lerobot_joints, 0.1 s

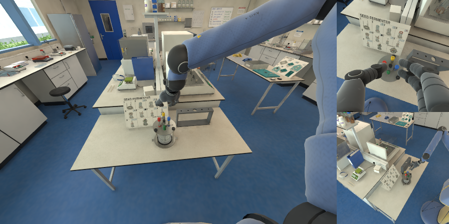R joints 125 30 -117 132 -63 -18 -97, 710 -66 1226, 57 11 -82, 24 -97 4, 26, tips 0 -25 176, 15 23 178, -15 24 178. Torso joints 816. Base. Camera 141 -15 1641, 76 -9 -65, -12 -99 0
{"j1.pos": 125.4, "j2.pos": 30.4, "j3.pos": -117.0, "j4.pos": 131.5, "j5.pos": -62.6, "j6.pos": -17.9, "j7.pos": -96.9, "grip.pos": 17, "thumb_x.pos": 0.0, "thumb_y.pos": -25.2, "thumb_z.pos": 176.3, "index_x.pos": 15.2, "index_y.pos": 23.2, "index_z.pos": 177.7, "middle_x.pos": -15.2, "middle_y.pos": 23.8, "middle_z.pos": 178.2, "t1.pos": 815.9, "forward.pos": 0.0, "left.pos": 0.0, "turn_left.pos": 0.0}

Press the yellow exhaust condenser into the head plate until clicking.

{"done": true}
